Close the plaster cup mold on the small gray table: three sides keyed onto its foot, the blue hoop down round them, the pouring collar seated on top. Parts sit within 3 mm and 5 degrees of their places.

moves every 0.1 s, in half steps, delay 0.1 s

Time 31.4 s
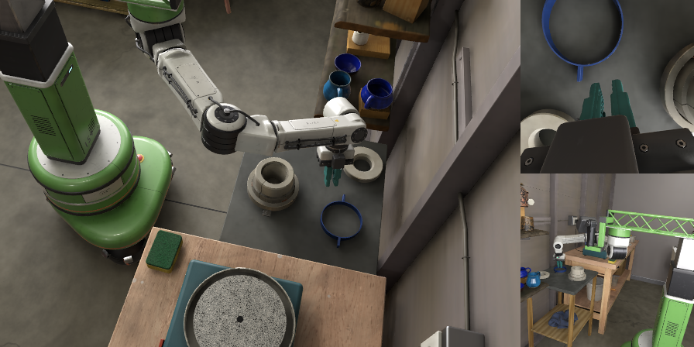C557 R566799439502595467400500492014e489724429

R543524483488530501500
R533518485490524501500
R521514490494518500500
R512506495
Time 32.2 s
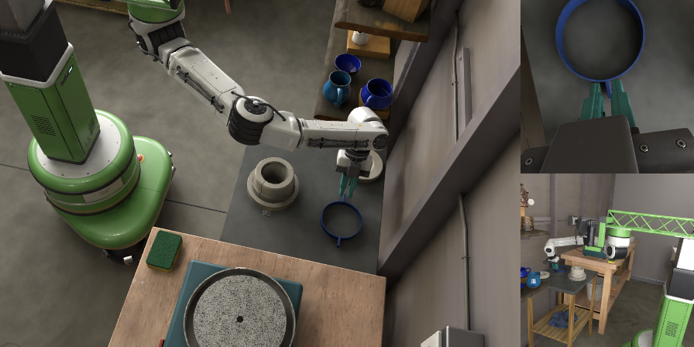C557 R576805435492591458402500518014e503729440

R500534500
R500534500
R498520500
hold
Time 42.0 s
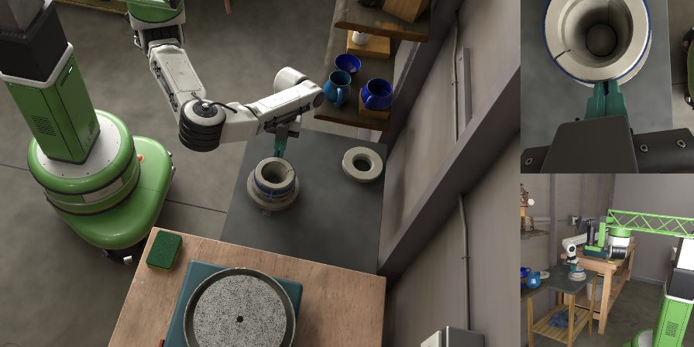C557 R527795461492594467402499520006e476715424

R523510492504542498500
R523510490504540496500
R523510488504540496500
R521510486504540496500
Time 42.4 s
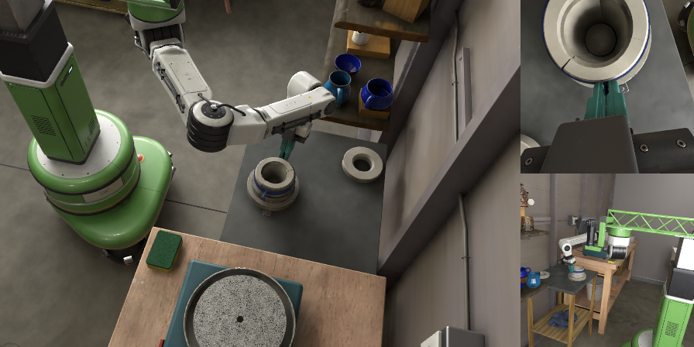C557 R531795460484594470411499545006e480717425

R521510486502540496500
R521510484502538494500
R515510489502528494500
hold
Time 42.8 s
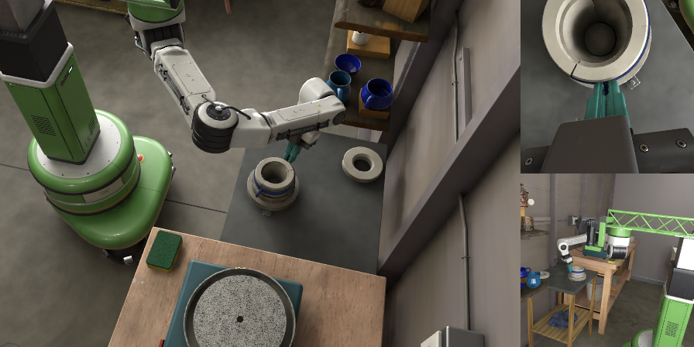C557 R535796457477594475425499566006e483720426

hold
R500508500504498494500
R496508504504488494500
R492508507504482494500
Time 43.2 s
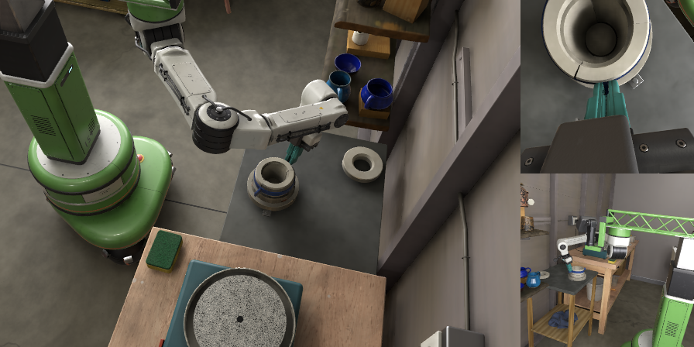C557 R535796457477594476426499567006e483720426

R491508511506478496500
R487508511508474495500
R483510513506466498500
R479510514506462498500
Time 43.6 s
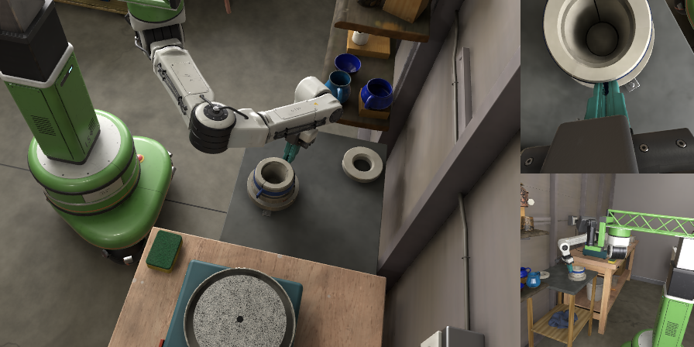C557 R533796458482595473417500556005e481719425

R477512512504462500500
R475512510504460502500
R475512510506456502500
R471512508506456502500
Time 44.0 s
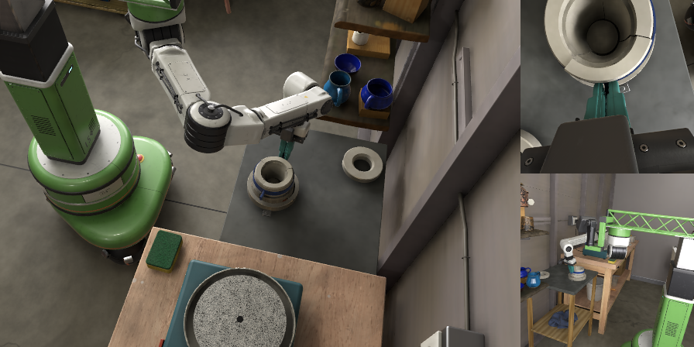C557 R530797461490595469407502536006e478717424

R472510506504460502500e467506487
R472510504504460504500e463504485
R468512502504458506500
R468512500504458504500
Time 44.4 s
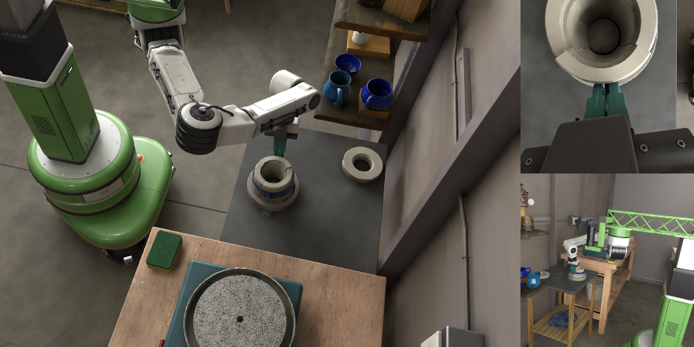C557 R526797462499595468401502511007e473716422

R472510498504460504500
R472510496502460504500
R472510496502464506500
R480510496502474504500
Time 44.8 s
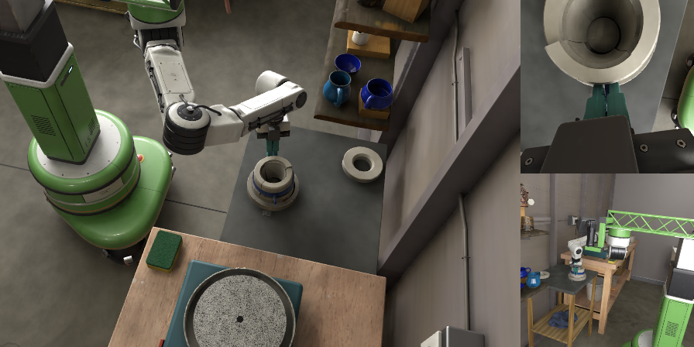C557 R521798462507595469401502484007e466714421

R488508497
hold
hold
R500506500506510506500
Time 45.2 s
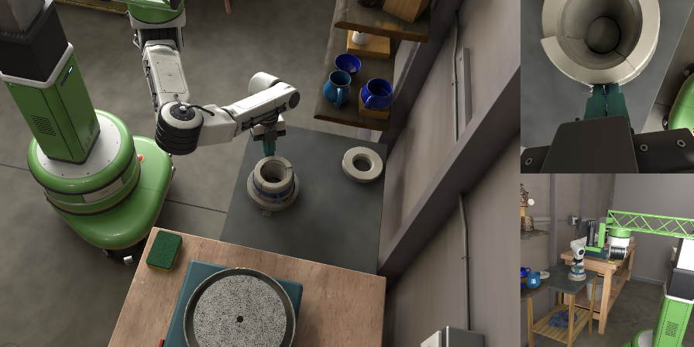C557 R519798462510595470403503475007e463713420

R510506501509524507500
R516506501508530505500
R518508501504532504500
R518510501504534502500
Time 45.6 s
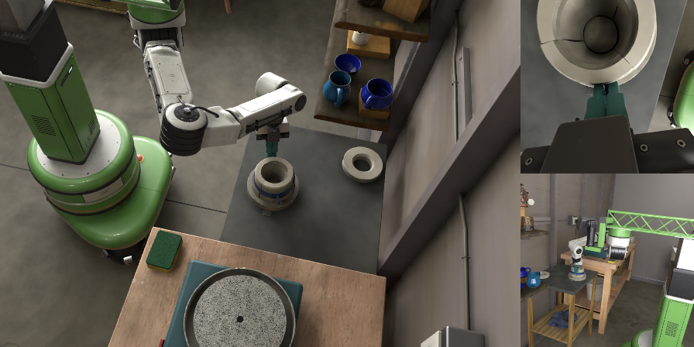C557 R521798462504596472401501488006e466715420

R520510498504536500500
R522510498504536498500
R522510496502536498500
R524510494502536498500
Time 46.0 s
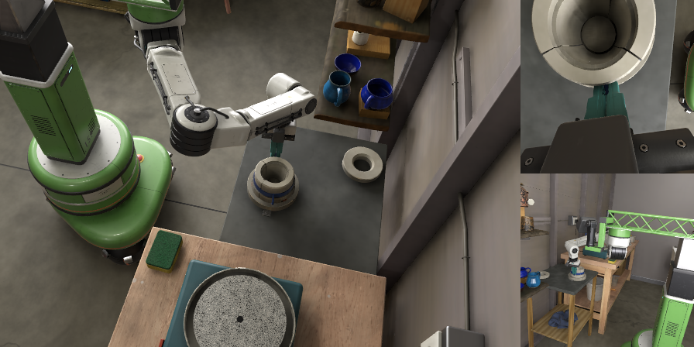C557 R524799462497596473400499509006e472717422

R525510492502536498500
R524508494504536496500
R521508492504534496500
R516508495504526496500
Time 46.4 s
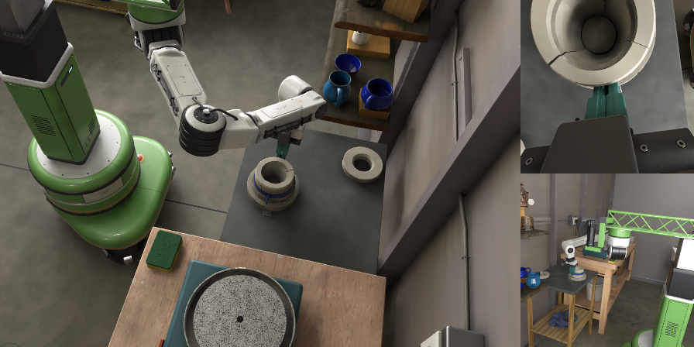C557 R528800461490596473405499531006e476719423

hold
hold
hold
R496508500504490496500
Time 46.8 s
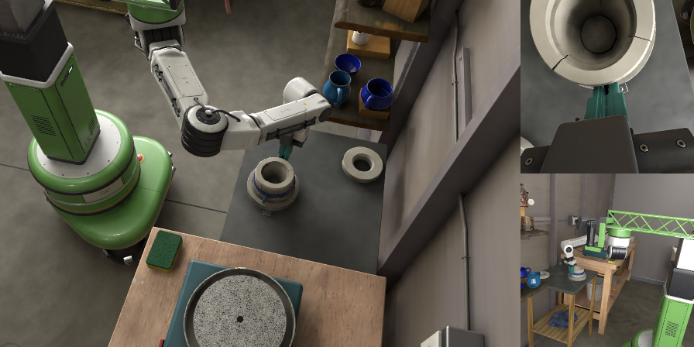C557 R530800461488596475408499540006e477720423

R488508505508478495500e469512486
R485508507508472495500
R485508507508474497500
R489508507506482500500
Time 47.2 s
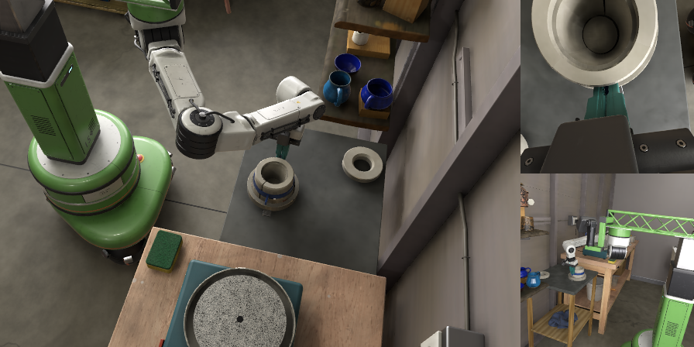C557 R528800461494596474404501527005e474720422

hold
hold
R498504502504498502500
R500502502504502502510
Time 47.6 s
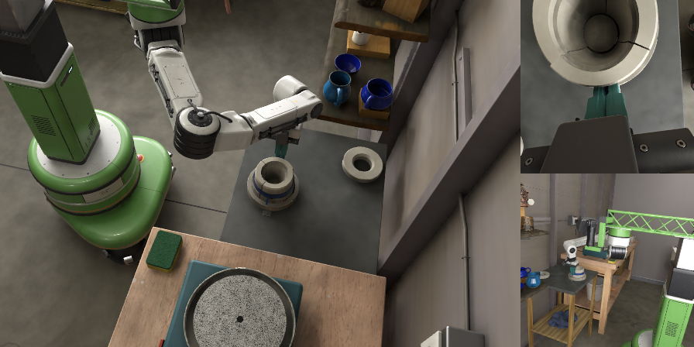C557 R528800461495597474403501523005e473720422

R500500502502504502509
R500500502
hold
hold
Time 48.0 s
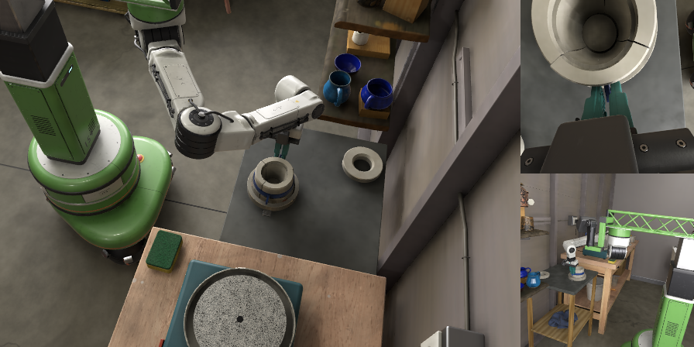C557 R528800462494597475403500525015e473720422

hold
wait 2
R500474504
R504448506500498500540
R524442504498490500500
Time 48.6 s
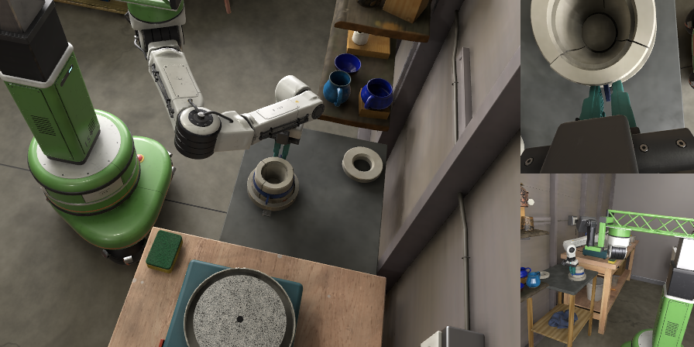C557 R528798462494597476403500525014e473719422

R548456504496480500500
R570484501494472500500
R582512496494466500500
R588528493494462500500
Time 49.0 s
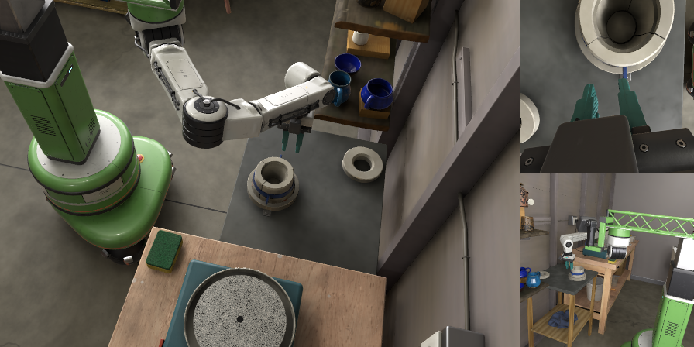C557 R537789463497596472401500512033e479713425

R588528495492460499500
R588528495492462499500
R590528495494462496500
R590528495494462496500
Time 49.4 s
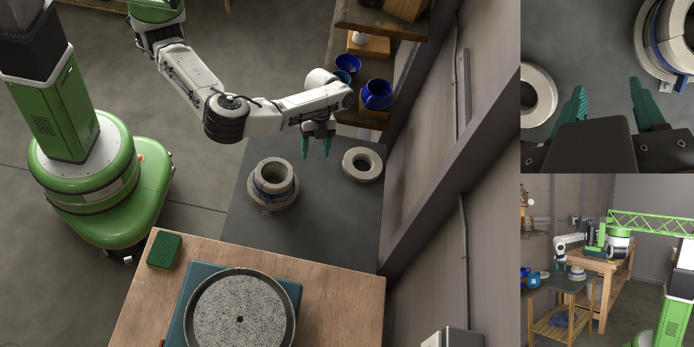C557 R556795462505595468401500484054e491716431

R588528495492462497500
R586528495494462496500
R582524496494464494500
R564518497496472496500
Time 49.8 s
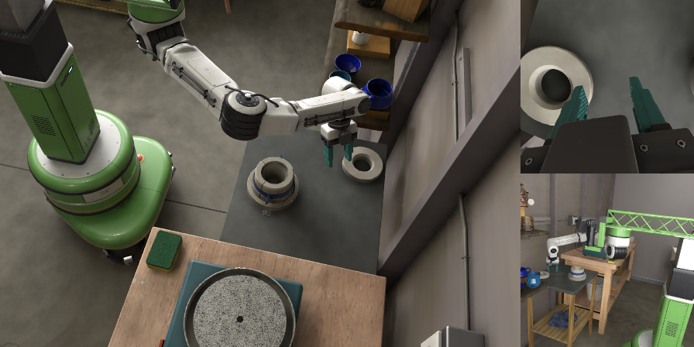C557 R575801461516593466409500458054e500721437

R544514499498482496500
R522506498498490498500
hold
hold
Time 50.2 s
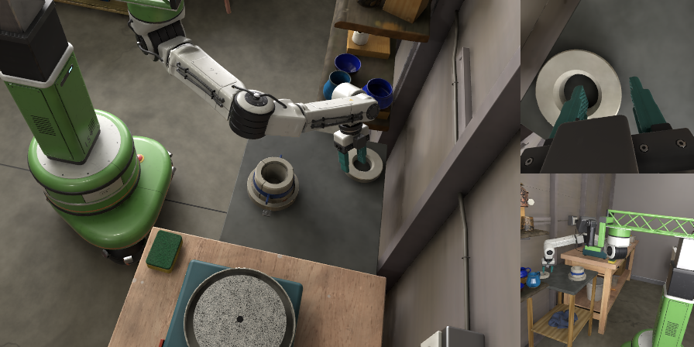C557 R585804460522592467417500445054e504723440

R500500500
R500502500
R500516500500502498500
R500532500
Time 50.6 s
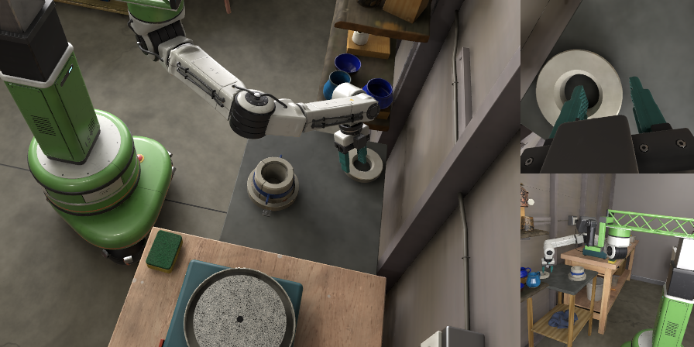C557 R585805460523591467417500444054e504723440

R500538500e502530500
R500534500
R500520500
hold
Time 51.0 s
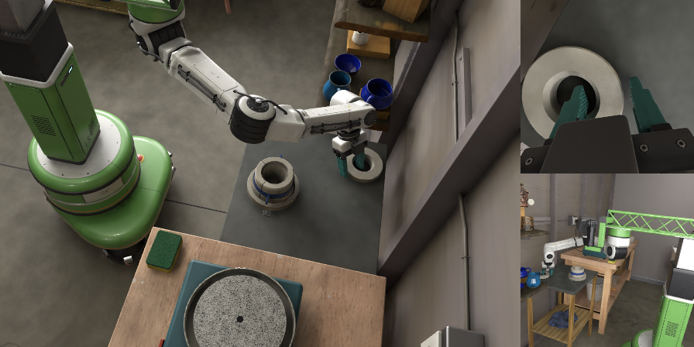C557 R585812460523591466416501445054e504729441

hold
R498498500500500500472
hold
R500500500
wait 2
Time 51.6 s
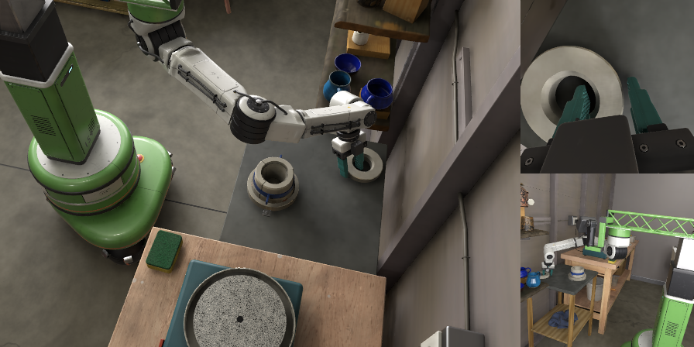C557 R585812460523591466416501445045e505729441

hold
hold
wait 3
R498474500
R496446498
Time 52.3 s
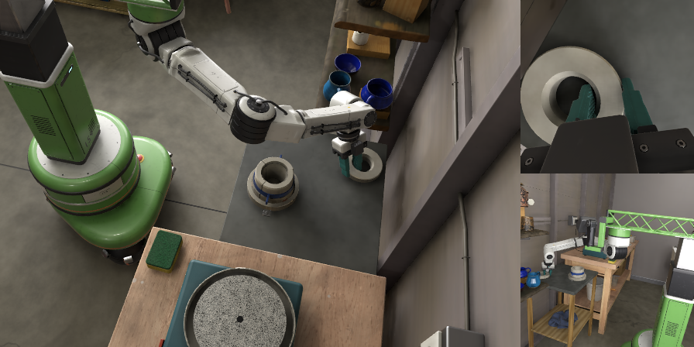C557 R585812460523591466416501445037e505729441

R483420493500496500500
R465412487500494500500
R440422477500492500500
R420442472500490500500
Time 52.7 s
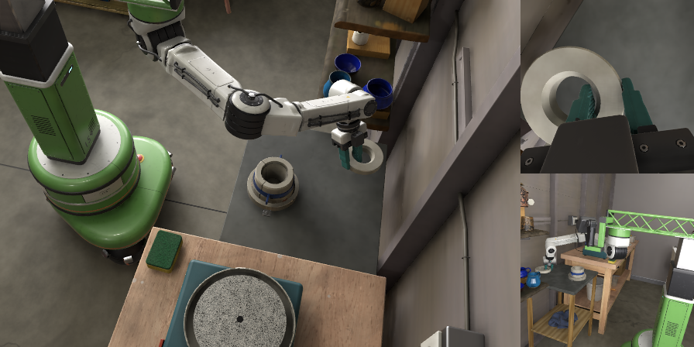C557 R581798459524591467418501443037e500719437

R407464467500486500500
R401478466500486500500
R399486464500486500500
R399486464500486500500e389482463
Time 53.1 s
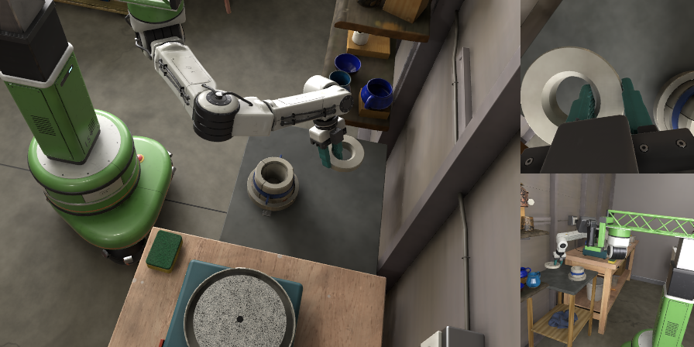C557 R563789452527591469423501436037e481710427

R399488464500486502500
R399488466500486502500
R399486466500486500500
R401486466502486500500
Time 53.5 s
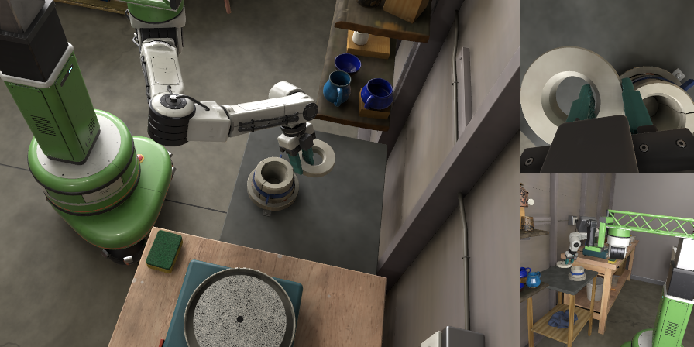C557 R541786444530591472431500428037e457706420

R405490465502486500500
R413500469500486500500
R440516481
R471526490500496500500
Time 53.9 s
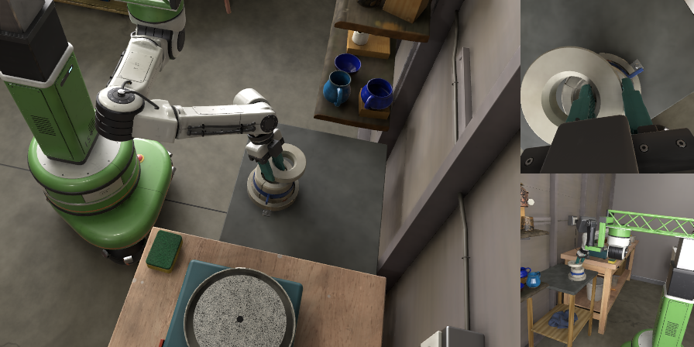C557 R521784437533591475439501421037e430702420

R490520497
hold
R500500500
hold
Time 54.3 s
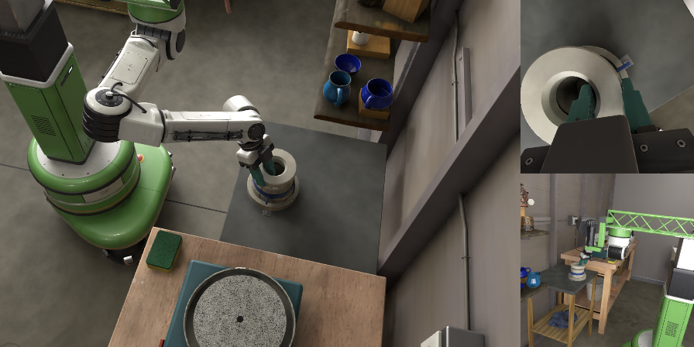C557 R517788435534591476441501420037e426704420

R500500500
R502504500
R504508500502500500500
R502508500
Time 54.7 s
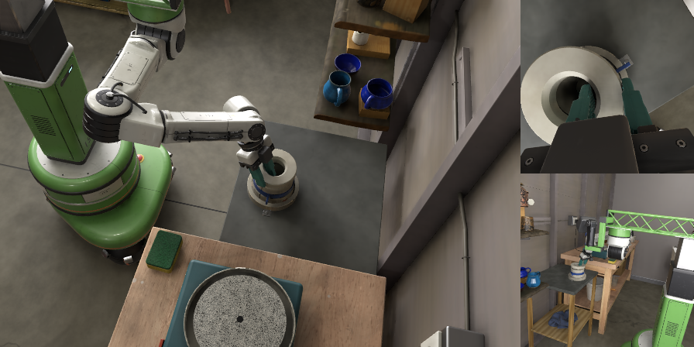C557 R517788435534591476440501420037e426705420

R500508500
R500508500
R502506500
R500506500
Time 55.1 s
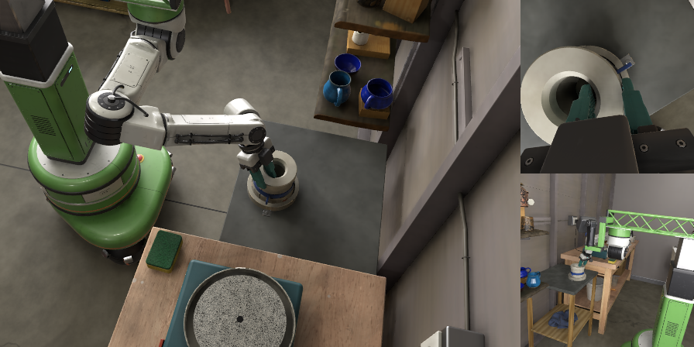C557 R517791435534591477440501420037e427706420

R500506500
R500504500
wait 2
R500502500500500500519
hold
R500500500
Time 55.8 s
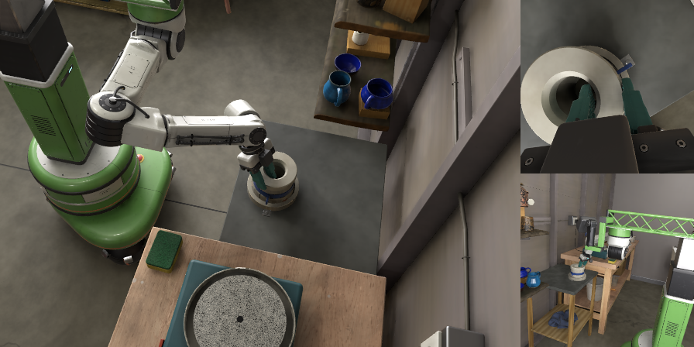C557 R518791435533591476440501420036e427707419

hold
hold
hold
hold
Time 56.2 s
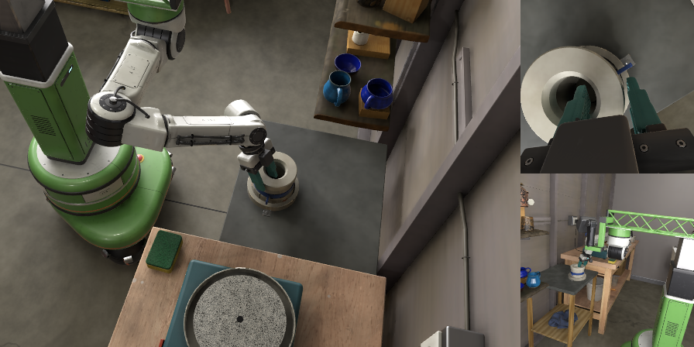C557 R518792435533591476440501420052e427707419

hold
R500482500
R498460502500500500539
R492438507
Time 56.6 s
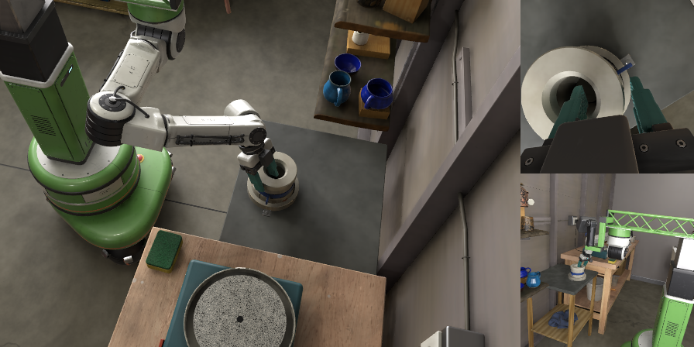C557 R518790435534591477440501420055e427706420

R487426513e475456518
R478430522e465470517
R470442530e461496511
R472458528e469500508
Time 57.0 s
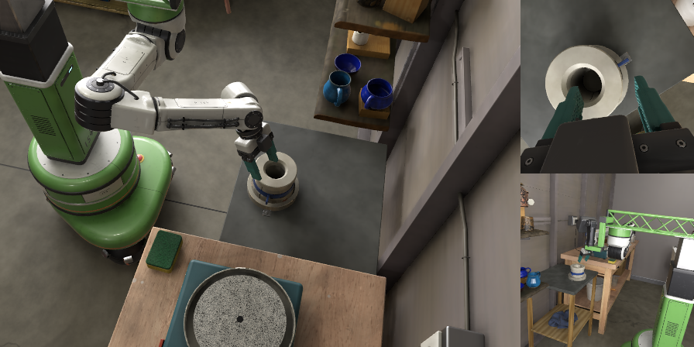C557 R515776438534591476440501420070e421698423

R481474519e483494507
R491488509
hold
hold
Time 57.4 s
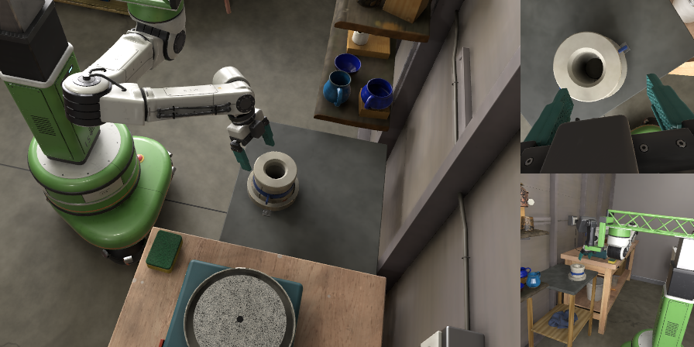C557 R510770442534591476440501420094e417697425

hold
hold
hold
hold
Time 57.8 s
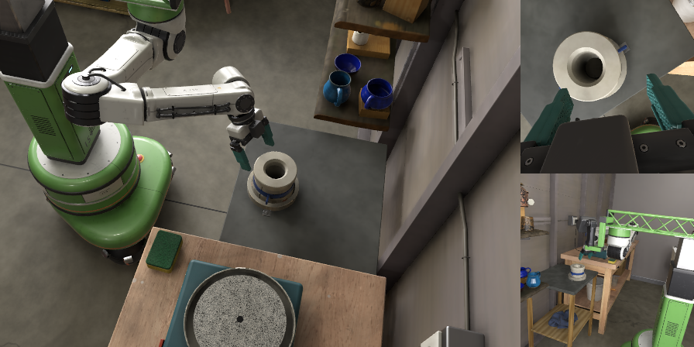C557 R510770442534591476440501420094e417697425

hold
hold
hold
hold
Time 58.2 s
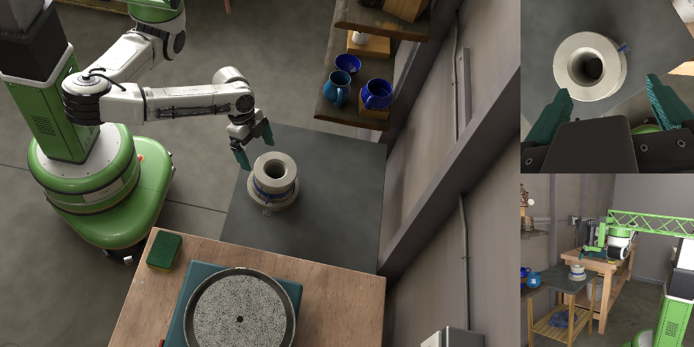C557 R510770442534591476440501420094e417697425

done
